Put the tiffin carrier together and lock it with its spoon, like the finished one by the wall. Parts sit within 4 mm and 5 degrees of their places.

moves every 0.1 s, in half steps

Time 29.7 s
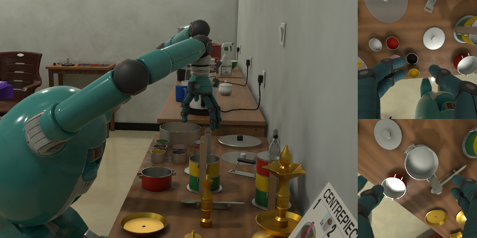C513 R517581602501600500572499431112t500435645i512563647m488564647e471540545 L520573657500600500479500402038t500528645i512473646m488473646e489540720

R413488506500492500500
R404520508500492502500
R406550508500492502500
R415572506500492502500e499530459
R434586506500492502500
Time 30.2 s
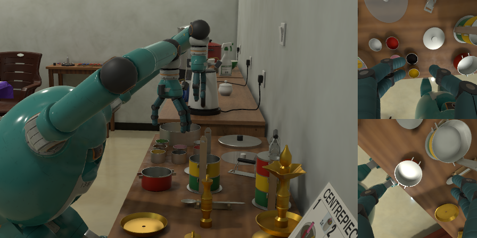C513 R493588604501600500577499437112t500435645i512563647m488564647e465539534 L520573657500600500479500402038t500528645i512473646m488473646e489540721

R452598504500492502500
R466606503500492502500
R478602501500492502500
R490582500500494500500
R496556501500496500500
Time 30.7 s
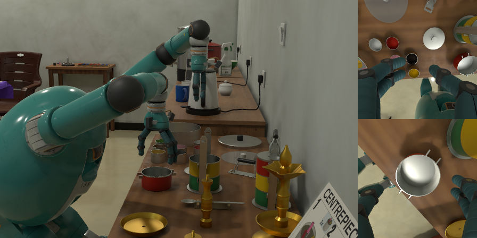C513 R484613604500600500582500442112t500435645i512563647m488564647e470550531 L520573657500600500479500402038t500528645i512473646m488473646e489540721

R498528500
R500508500
hold
hold
hold
R502516498500504500500
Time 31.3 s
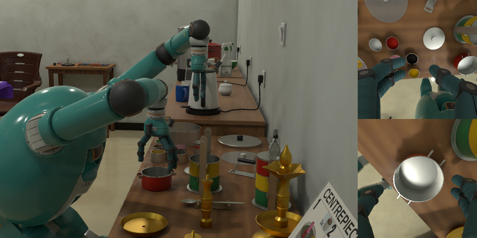C513 R484617604500600500582500443112t500435645i512563647m488564647e471552531 L520573657500600500479500402038t500528645i512473646m488473646e489540721

R503532495500506500500e503510495
R503538495500504500500e503510497
R502534498
R500532500
R498528500
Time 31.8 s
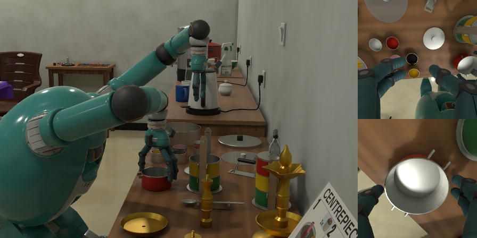C513 R485626604500600500580500440112t500435645i512563647m488564647e472555530 L520573657500600500479500402038t500528645i512473646m488473646e489540720

R500518500
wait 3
Rt500505500i500495500m500495500
hold
hold
Rt500503500i500495500m500495500
Ri500495500m500495500
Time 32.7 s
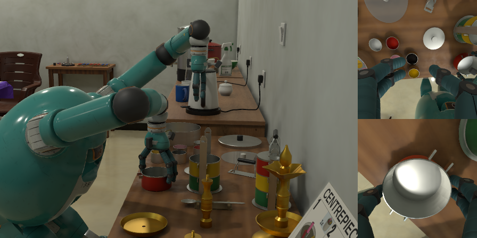C513 R485628604500600500580500440099t500441645i512557647m488558647e473556530 L520573657500600500479500402038t500528645i512473646m488473646e489540720

Rt500502500i500495500m500495500
Rt500503500i500495500m500495500
Rt500499500i500499500m500495500
Rt500501500i500499500m500499500
Rt500506501i500496500m500497500
Rt500511502i500493501m500494501
Rt500511501i500492501m500493501
R500494500t500512501i500490501m500490501
R500486500
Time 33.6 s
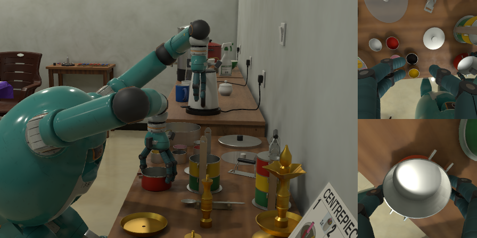C513 R485628604500600500580500440094t500443646i512554647m488554647e473556530 L520573657500600500479500402038t500528645i512473646m488473646e489540720

R500468500500494500500i500490500
R500450500500484500500
R502430500500472500500
R506414501500460500500
R510404500500454500500e484468501
